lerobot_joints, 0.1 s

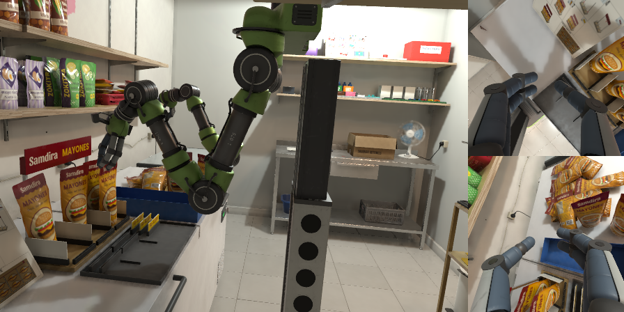R joints 29 20 127 12 -69 132, 588 -523 1355, 49 -61 -63, -87 -26 -43, 34, tips 0 -26 146, 12 25 146, -12 25 146. L joints 2 12 138 17 -107 136, 512 244 1251, 26 26 -93, 71 -71 0, 26, tips 0 22 145, 12 -21 146, -12 -21 147. Torso joints 798. Base. Camera 16 1258 1477, 11 -98 -17, -99 -12 6
{"right_j1.pos": 29.2, "right_j2.pos": 19.9, "right_j3.pos": 126.7, "right_j4.pos": 11.9, "right_j5.pos": -69.2, "right_j6.pos": 131.8, "right_grip.pos": 27, "right_thumb_x.pos": 0.0, "right_thumb_y.pos": -26.3, "right_thumb_z.pos": 145.7, "right_index_x.pos": 11.5, "right_index_y.pos": 25.1, "right_index_z.pos": 146.2, "right_middle_x.pos": -11.5, "right_middle_y.pos": 25.4, "right_middle_z.pos": 146.4, "left_j1.pos": 2.3, "left_j2.pos": 12.2, "left_j3.pos": 137.9, "left_j4.pos": 16.9, "left_j5.pos": -106.9, "left_j6.pos": 136.1, "left_grip.pos": 21, "left_thumb_x.pos": 0.0, "left_thumb_y.pos": 21.9, "left_thumb_z.pos": 145.3, "left_index_x.pos": 11.5, "left_index_y.pos": -21.3, "left_index_z.pos": 146.2, "left_middle_x.pos": -11.5, "left_middle_y.pos": -21.4, "left_middle_z.pos": 146.7, "t1.pos": 798.3, "forward.pos": 0.0, "left.pos": 0.0, "turn_left.pos": 0.0}

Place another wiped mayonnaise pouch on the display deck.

{"right_j1.pos": 29.2, "right_j2.pos": 19.9, "right_j3.pos": 126.7, "right_j4.pos": 12.0, "right_j5.pos": -69.2, "right_j6.pos": 131.7, "right_grip.pos": 27, "right_thumb_x.pos": 0.0, "right_thumb_y.pos": -27.1, "right_thumb_z.pos": 145.0, "right_index_x.pos": 11.5, "right_index_y.pos": 24.9, "right_index_z.pos": 146.2, "right_middle_x.pos": -11.5, "right_middle_y.pos": 25.8, "right_middle_z.pos": 146.3, "left_j1.pos": 2.2, "left_j2.pos": 12.2, "left_j3.pos": 137.9, "left_j4.pos": 16.8, "left_j5.pos": -106.9, "left_j6.pos": 136.2, "left_grip.pos": 20, "left_thumb_x.pos": 0.0, "left_thumb_y.pos": 21.9, "left_thumb_z.pos": 145.2, "left_index_x.pos": 11.5, "left_index_y.pos": -22.2, "left_index_z.pos": 146.7, "left_middle_x.pos": -11.5, "left_middle_y.pos": -21.6, "left_middle_z.pos": 146.6, "t1.pos": 798.3, "forward.pos": 0.1, "left.pos": -53.1, "turn_left.pos": 0.0}
